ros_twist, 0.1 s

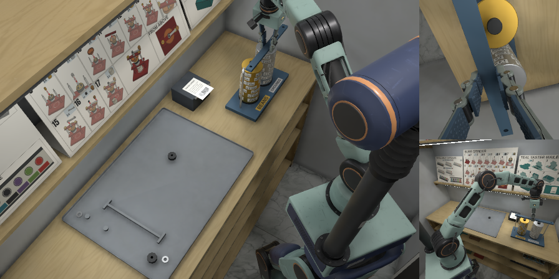R 666 -50 266, 10 -14 -99, 81 59 0, 23. Base. Camera -323 571 1252, 55 -22 -81, -37 -93 0

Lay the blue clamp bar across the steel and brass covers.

twist: {linear: {x: 0.059, y: 0.042, z: -0.010}, angular: {x: 0.00, y: 0.00, z: 0.00}}
gripper: {position: 0.016}
cmd_vel: {linear: {x: 0.000, y: 0.000}, angular: {z: 0.00}}
